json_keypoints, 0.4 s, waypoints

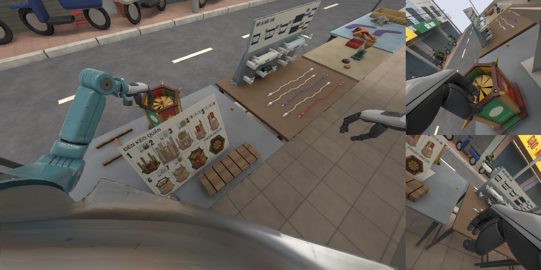R 520 -430 238, 3 -1 -100, 81 59 2, 21, tips 15 29 124, 24 65 125, 6 65 125. L 489 383 211, 8 0 -100, -98 19 -8, 15, tips 14 -32 124, 24 -62 126, 5 -62 126. Base. Head 15 56. Camera 108 19 647, 54 15 -83, 26 -97 0
{"right": {"points": [516.1, -429.2, 357.7, 503.4, -442.0, 237.3, 536.8, -417.8, 238.3], "thumb": [15.0, 28.6, 124.0], "index": [24.0, 64.9, 125.0], "middle": [5.9, 64.9, 125.0]}, "left": {"points": [479.6, 383.0, 330.5, 471.5, 386.4, 209.6, 506.1, 379.8, 212.2], "thumb": [14.0, -31.6, 124.2], "index": [23.7, -61.9, 125.7], "middle": [4.9, -61.9, 126.3]}, "base": [0.0, 0.0, 0.000], "head": [0.263, 0.978]}

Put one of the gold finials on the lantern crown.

{"right": {"points": [516.1, -429.3, 357.7, 503.1, -442.3, 237.2, 537.2, -417.6, 238.3], "thumb": [15.1, 28.6, 124.0], "middle": [5.9, 64.9, 124.9]}, "left": {"points": [479.7, 383.0, 347.6, 466.3, 387.3, 226.2, 511.5, 378.6, 229.7], "thumb": [15.1, -25.8, 124.2], "index": [23.6, -67.7, 125.7], "middle": [5.5, -68.2, 125.3]}, "head": [0.261, 0.978]}
